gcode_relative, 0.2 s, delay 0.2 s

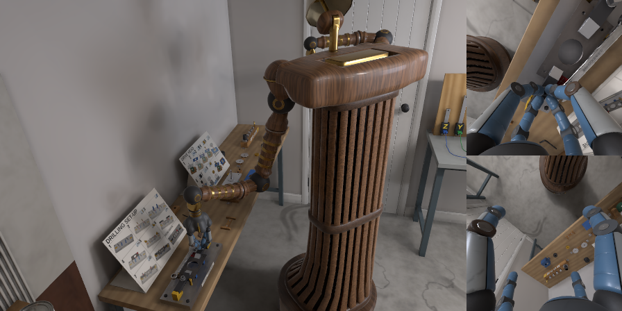R 497 -230 532, 0 0 -100, 71 71 0, 195, tips 0 -110 179, 109 0 179, 0 109 179, -109 0 179. L 41 732 89, 0 0 -100, -54 84 0, 13, tips 0 16 178, 14 0 177, -2 -17 178, -17 2 177. Base. Camera -1193 1048 1195, 82 -35 -46, -43 -90 -8

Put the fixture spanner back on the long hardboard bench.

T2 G91 G1 X-0.4 Y0.2 Z5.5 A0.0 B0.0 C0.0 S32.2
T2 M100 (thumb) 0.0 2.1 0.1
T2 M100 (index) 1.9 0.0 0.2
T2 M100 (middle) -0.1 -1.0 -0.6
